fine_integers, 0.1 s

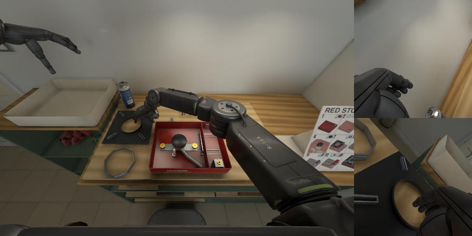R 551 180 73, 9 0 -100, 2 100 0, 81, tips 12 -9 103, 18 88 105, 3 88 106, -10 88 102, -24 87 87. L 523 362 407, 26 -16 -95, -81 50 -31, 81, tips 13 10 103, 18 -89 104, 3 -90 105, -11 -90 102, -24 -88 86. Base. Head 0 48. Camera 133 3 566, 67 0 -74, 0 -100 0
55078,17970,7270,272,30535,13,8060,1230,-899,10347,1799,8756,10463,314,8800,10557,-1045,8846,10190,-2400,8660,8654,52267,36181,40707,-14380,25934,-4093,8060,1265,1035,10330,1775,-8904,10425,334,-8954,10525,-1056,-9012,10210,-2365,-8788,8574,0,0,0,-5,8362

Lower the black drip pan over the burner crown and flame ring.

55114,18000,5729,272,30538,11,8048,1236,-989,10370,1803,8846,10478,312,8781,10559,-1040,8850,10186,-2397,8662,8667,52274,36181,40699,-14372,25926,-4100,8060,1264,1035,10330,1775,-8904,10425,334,-8954,10525,-1056,-9012,10210,-2365,-8788,8574,-1,1,-2,-12,8362
